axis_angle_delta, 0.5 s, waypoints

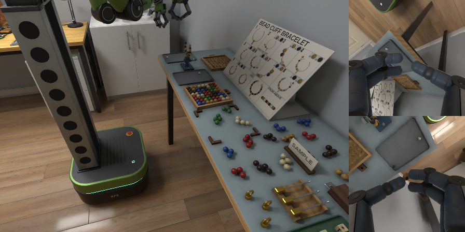R 529 161 1016, -2 5 -100, -87 50 4, 3, tips 0 -11 129, 12 11 131, -12 8 131. L 473 344 931, 0 -50 -87, 71 61 -35, 13, tips 0 15 130, 12 -15 131, -12 -14 131. Base. Camera 190 -990 1308, 20 75 -63, 97 -26 0

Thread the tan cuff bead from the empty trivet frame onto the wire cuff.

right position: 0.7 -6.0 1.5; rotation: 0.98 0.17 -0.05 18.8; gripper: 0.2; thumb: 0.0 0.1 0.0; index: 0.0 -0.1 -0.1; middle: 0.0 0.0 0.0
left position: 0.0 0.0 0.0; gripper: 1.2; thumb: 0.0 0.0 0.0; index: 0.0 0.0 0.0; middle: 0.0 0.0 0.0
base: 0.0 0.0 0.0
